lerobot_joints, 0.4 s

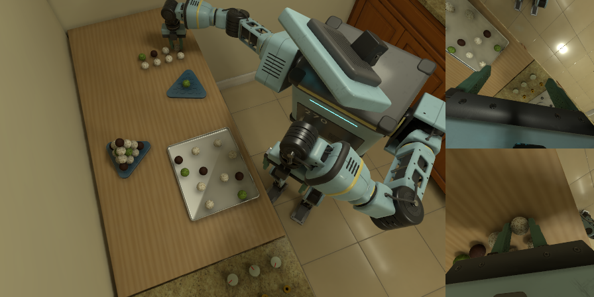R joints -42 58 76 56 72 -90 -101, 21 -839 25, 0 0 -100, -59 80 0, 35. L joints 122 7 -67 85 101 -115 83, 431 -3 326, 0 0 -100, 0 100 0, 110. Torso joints 460. Base. Camera 813 77 1151, -37 -29 -88, -62 79 -1
{"right_j1.pos": -42.0, "right_j2.pos": 58.2, "right_j3.pos": 76.0, "right_j4.pos": 55.6, "right_j5.pos": 72.1, "right_j6.pos": -90.5, "right_j7.pos": -100.9, "right_grip.pos": 32, "left_j1.pos": 121.9, "left_j2.pos": 7.3, "left_j3.pos": -67.2, "left_j4.pos": 85.4, "left_j5.pos": 101.2, "left_j6.pos": -114.9, "left_j7.pos": 83.1, "left_grip.pos": 100, "t1.pos": 460.1, "forward.pos": 0.0, "left.pos": 0.0, "turn_left.pos": 0.0}

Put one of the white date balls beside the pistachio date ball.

{"right_j1.pos": -43.3, "right_j2.pos": 58.0, "right_j3.pos": 78.2, "right_j4.pos": 57.2, "right_j5.pos": 72.0, "right_j6.pos": -92.1, "right_j7.pos": -100.0, "right_grip.pos": 29, "left_j1.pos": 121.9, "left_j2.pos": 7.4, "left_j3.pos": -67.2, "left_j4.pos": 85.5, "left_j5.pos": 101.2, "left_j6.pos": -114.9, "left_j7.pos": 83.1, "left_grip.pos": 100, "t1.pos": 460.1, "forward.pos": 0.1, "left.pos": -0.1, "turn_left.pos": 0.0}
